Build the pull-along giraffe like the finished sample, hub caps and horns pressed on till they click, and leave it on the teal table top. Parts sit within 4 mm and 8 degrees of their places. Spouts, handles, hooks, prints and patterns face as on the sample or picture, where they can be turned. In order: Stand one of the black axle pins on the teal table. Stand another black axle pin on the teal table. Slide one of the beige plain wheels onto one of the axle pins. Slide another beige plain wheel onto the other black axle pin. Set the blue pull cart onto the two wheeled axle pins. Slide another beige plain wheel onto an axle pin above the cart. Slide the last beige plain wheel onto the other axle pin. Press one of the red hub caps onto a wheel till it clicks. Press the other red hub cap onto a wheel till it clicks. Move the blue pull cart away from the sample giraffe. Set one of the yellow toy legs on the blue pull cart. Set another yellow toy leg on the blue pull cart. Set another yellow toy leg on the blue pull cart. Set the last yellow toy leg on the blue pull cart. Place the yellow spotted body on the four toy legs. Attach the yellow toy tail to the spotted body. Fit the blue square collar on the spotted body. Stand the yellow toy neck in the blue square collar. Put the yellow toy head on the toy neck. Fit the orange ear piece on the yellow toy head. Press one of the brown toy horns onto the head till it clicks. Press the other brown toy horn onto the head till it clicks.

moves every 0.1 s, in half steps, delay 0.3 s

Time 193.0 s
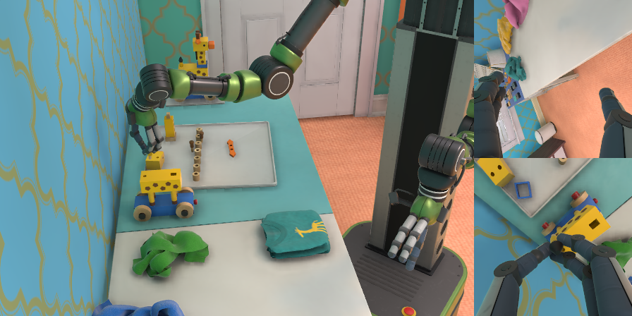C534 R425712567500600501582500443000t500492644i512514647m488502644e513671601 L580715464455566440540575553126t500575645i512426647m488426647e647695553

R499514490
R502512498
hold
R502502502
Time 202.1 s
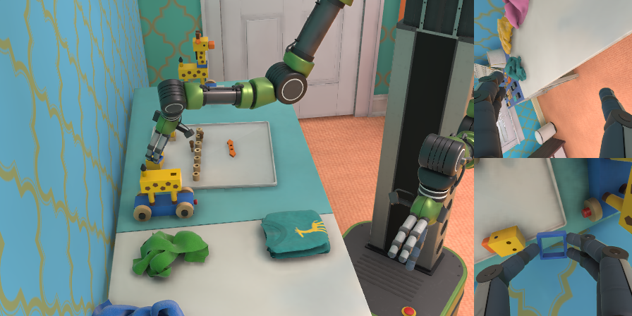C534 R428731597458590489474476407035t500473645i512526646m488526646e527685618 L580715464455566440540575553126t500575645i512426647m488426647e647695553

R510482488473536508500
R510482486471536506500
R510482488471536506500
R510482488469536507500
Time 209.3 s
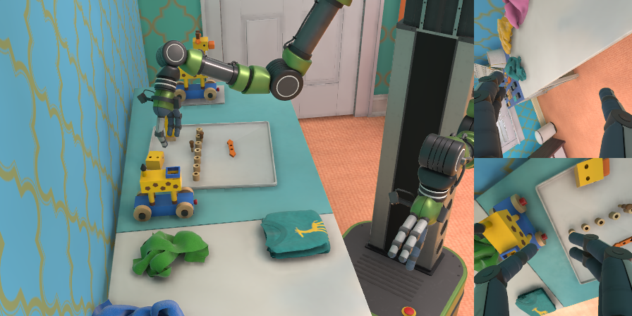C534 R440711593500600500537500593043t500469645i512530647m488530647e526686626 L580715464455566440540575553126t500575645i512426647m488426647e647695553

R488498593502546500500
R488500593502546500500
R488500593500546500500
R488504593500546500500
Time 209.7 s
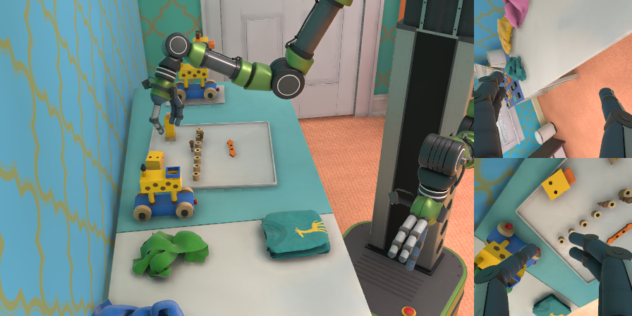C534 R437711609500600500561500579043t500469645i512530647m488530647e528687631 L580715464455566440540575553126t500575645i512426647m488426647e647695553

R488504593500546502500
R488508593502546502500
R489508591502546500500
R489510591500546500500
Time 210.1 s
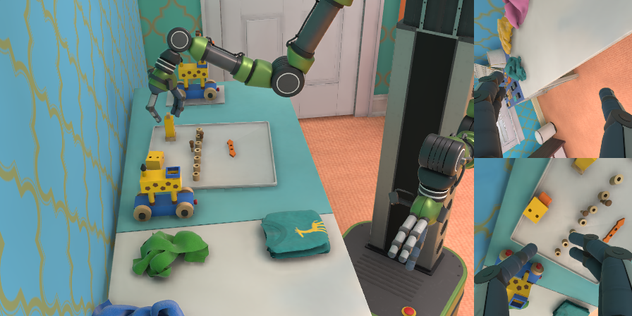C534 R434712625501600500581500559043t500469645i512530647m488530647e529688635 L580715464455566440540575553126t500575645i512426647m488426647e647695553

R487512591500546500500
R487516591500546502500
R489522589502544502500
R490528580502540502500
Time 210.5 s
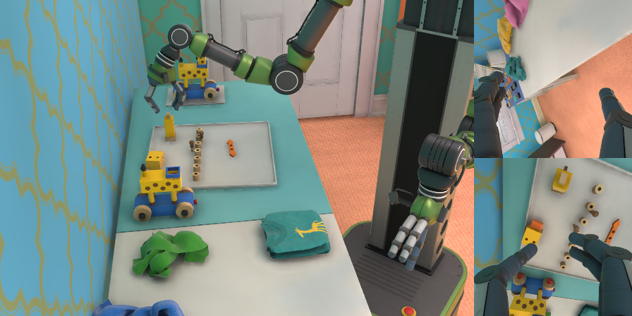C534 R432714641501600500594500534043t500469645i512530647m488530647e529688639 L580715464455566440540575553126t500575645i512426647m488426647e647695553

R492534568500532500500
R495540547500520500500
R498540527
R501528510
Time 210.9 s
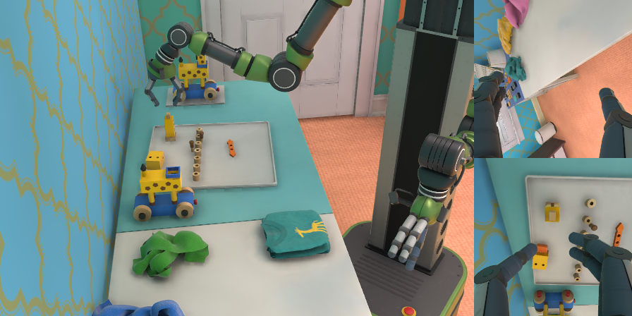C534 R429718656500600500600500509043t500469645i512530647m488530647e528687643 L580715464455566440540575553126t500575645i512426647m488426647e647695553

hold
hold
hold
R504506501500500502500
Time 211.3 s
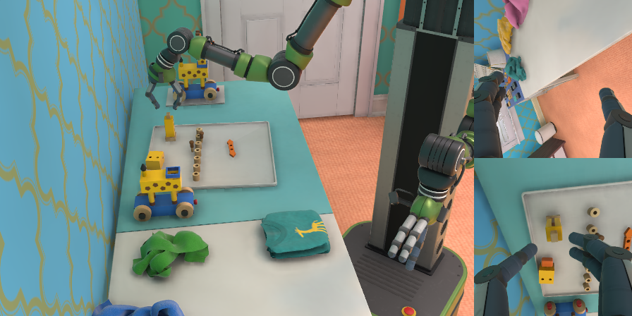C534 R429725661501600500600499503043t500469645i512530647m488530647e528687643 L580715464455566440540575553126t500575645i512426647m488426647e647695553

R507514503
R507522503
R504526501
R502534502
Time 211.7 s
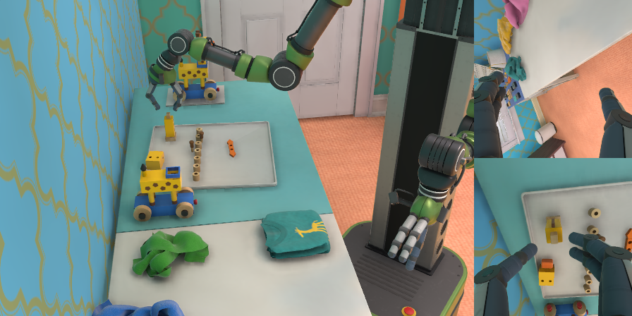C534 R429726661500600500600500503043t500469645i512530647m488530647e529688643 L580715464455566440540575553126t500575645i512426647m488426647e647695553

R502542500
R502544500
R504540499t500504500i500496500m500496500
R502530500i500495500m500495500
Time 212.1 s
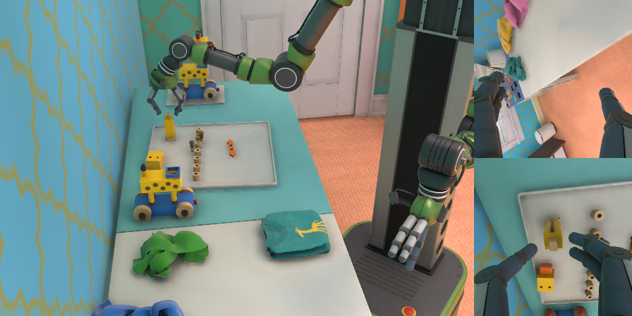C534 R429733661500600500600500503043t500469645i512530647m488530647e530688643 L580715464455566440540575553126t500575645i512426647m488426647e647695553

R502518502t500504500i500495500m500495500
R502508502t500504500i500495500m500495500
Rt500504500i500495500m500495500
R502498500t500504500i500495500m500495500
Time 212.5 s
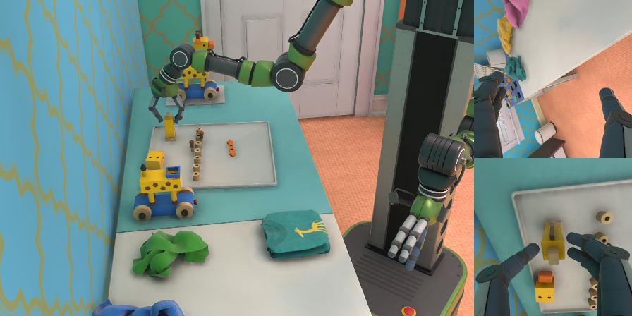C534 R429738661500600500600500503035t500473645i512526647m488526647e531688643 L580715464455566440540575553126t500575645i512426647m488426647e647695553

Rt500504500i500495500m500495500
Rt500499500i500499500m500499500
Rt500507498i500494498m500494498
Rt500516494i500488496m500488496
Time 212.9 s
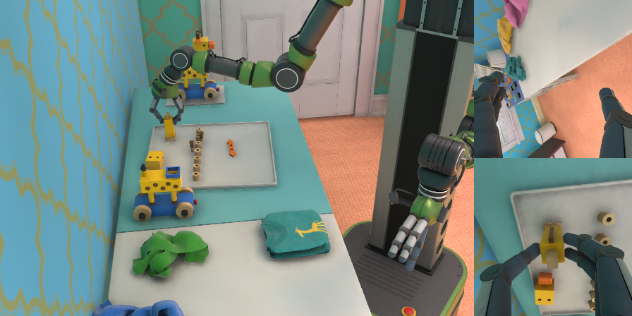C534 R429738661500600500600500503027t500477645i512521647m488521647e531688643 L580715464455566440540575553126t500575645i512426647m488426647e647695553

R502496500t500522491i500484494m500484494
R502484502t500520492
R502468500i500483494m500483494
R502450500500498502500
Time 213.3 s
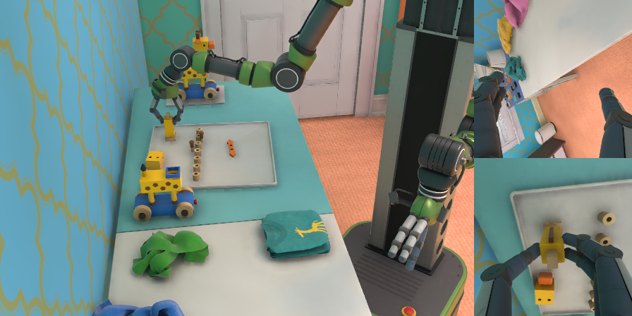C534 R429739661500600500600500503024t500479644i512520647m488520646e531688643 L580715464455566440540575553126t500575645i512426647m488426647e647695553

R503436493500496500500
R506426483500486500500
R508420471500476500500
R512418456500466500500
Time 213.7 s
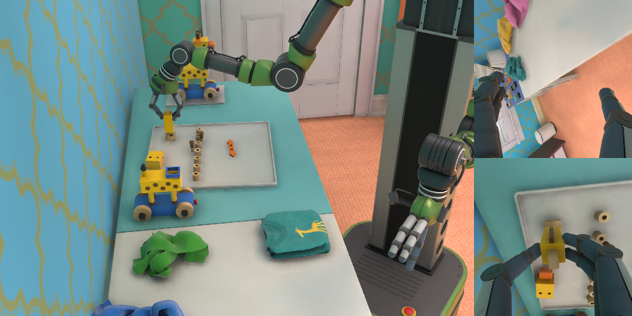C534 R429732661499600500600501504024t500479644i512520646m488520646e531688643 L580715464455566440540575553126t500575645i512426647m488426647e647695553

R512418444500458500500
R514424431500454500500
R514430421500454500500
R517436412500454500500
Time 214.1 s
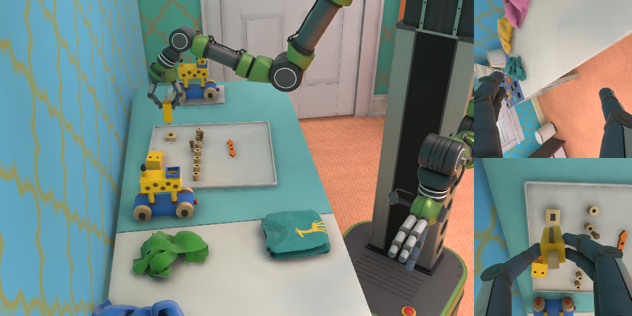C534 R430716652499600500597501525024t500479644i512520646m488520646e529688642 L580715464455566440540575553126t500575645i512426647m488426647e647695553

R517442409500452498500
R518448406500452498500
R518454404500452498500
R519462400500454500500
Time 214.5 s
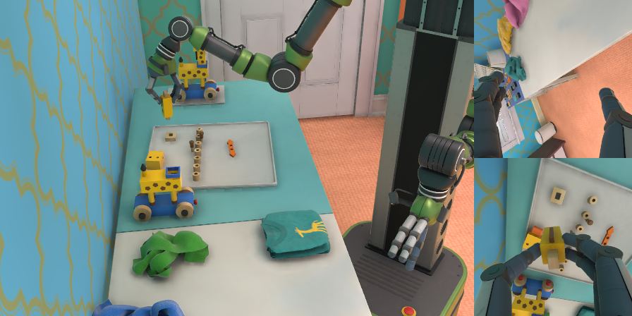C534 R433707639499600501588500548024t500479644i512520646m488520646e527687639 L580715464455566440540575553126t500575645i512426647m488426647e647695553

R519466398500454500500
R519472396500452500500
R519476396498452500500
R519482396498452500500
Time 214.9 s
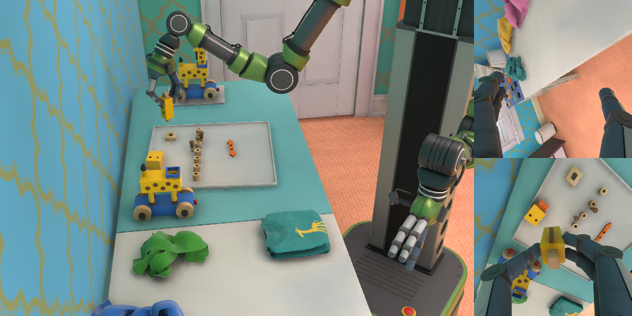C534 R435700622499600501571500571024t500479644i512520646m488520646e524685634 L580715464455566440540575553126t500575645i512426647m488426647e647695553

R521486396498452498500
R521492394500454498500
R521496394500454500500
R521500394500454500500
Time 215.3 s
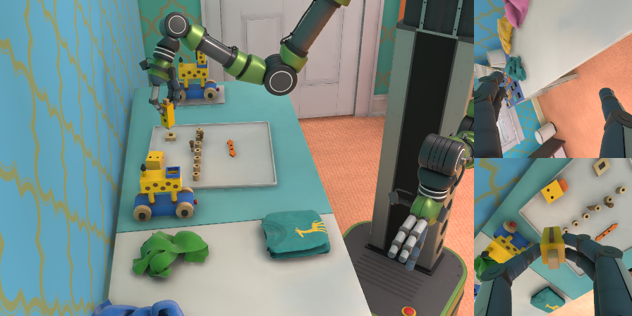C534 R438697603499600501547500588024t500479644i512520646m488520646e521684628 L580715464455566440540575553126t500575645i512426647m488426647e647695553

R521506396500452500500
R521512396500452500500
R519518398498454500500
R518526406498462500500
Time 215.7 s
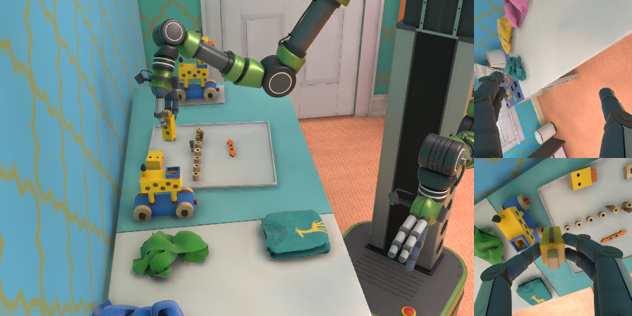C534 R441697585500600501520499598024t500479644i512520646m488520646e519681621 L580715464455566440540575553126t500575645i512426647m488426647e647695553

R514530421498472500500
R510530446500482500500
R508528471
R504520489
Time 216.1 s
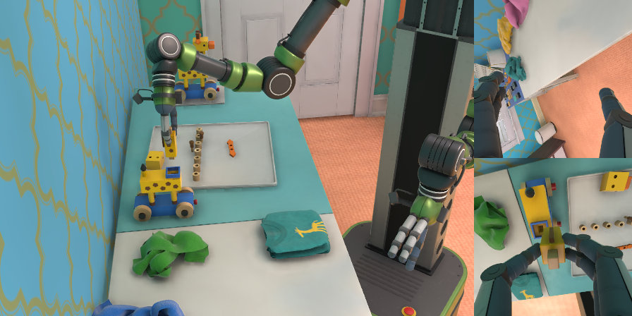C534 R444702568499600501496499600024t500479644i512520646m488520646e518679614 L580715464455566440540575553126t500575645i512426647m488426647e647695553

R504514497
hold
hold
hold
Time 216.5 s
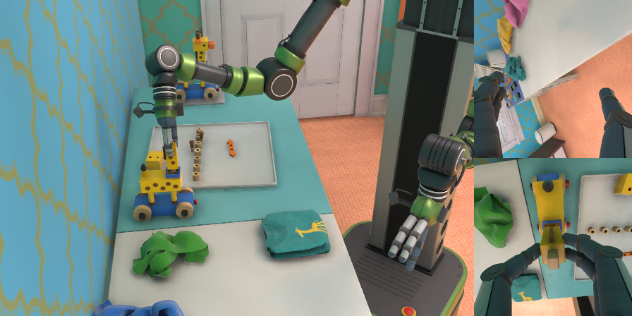C534 R445706564499600501492499600024t500479644i512520646m488520646e519679613 L580715464455566440540575553126t500575645i512426647m488426647e647695553

hold
R500502502
R498506500500502500500
R498508500
R500508500
R502508502
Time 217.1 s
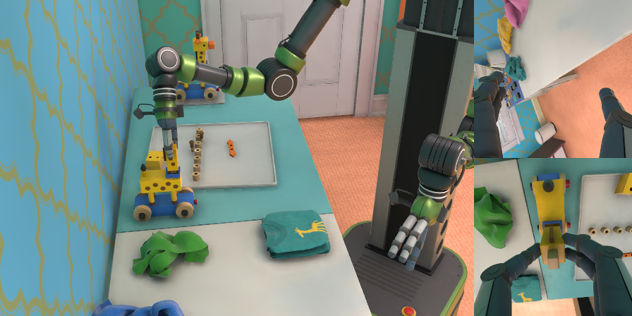C534 R444707564499600501492499600024t500479644i512520646m488520646e519679613 L580715464455566440540575553126t500575645i512426647m488426647e647695553

R502510502
R502510502
R502514500
R502516500
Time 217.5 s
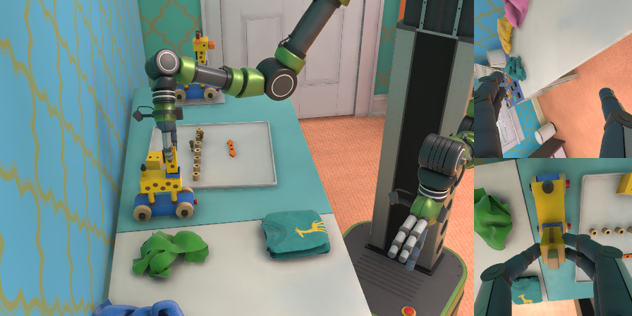C534 R444709564500600501493499600024t500479644i512520646m488520646e519679613 L580715464455566440540575553126t500575645i512426647m488426647e647695553

R502520500
R502522500t500518494
R504522501
R504520501
